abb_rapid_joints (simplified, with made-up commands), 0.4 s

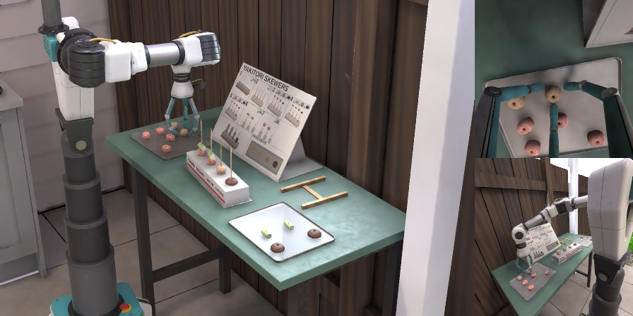R joints 86 -10 -113 67 -85 69 15, 435 225 22, 0 -1 -100, -46 -89 1, 41, tips 0 -27 199, 23 13 200, -24 14 199. Torso joints 474. Base. Camera -357 -2137 1156, 35 82 -45, 92 -40 -1
MoveAbsJ [86.0,-10.4,-112.7,66.9,-85.1,68.6,14.6], v10, fine, tool0;
g_MoveTo 40.6;
Set_thumb [0.0,-26.6,199.1];
Set_index [22.8,13.1,199.7];
Set_middle [-23.5,13.8,199.4];
Set_torso [473.6];
Set_base [0.0,0.0,0.0];

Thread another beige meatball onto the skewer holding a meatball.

MoveAbsJ [85.9,-10.4,-112.9,66.9,-85.3,68.4,14.7], v10, fine, tool0;
g_MoveTo 31.2;
Set_thumb [0.0,-22.6,199.1];
Set_index [17.8,10.1,199.7];
Set_middle [-19.5,10.8,199.4];
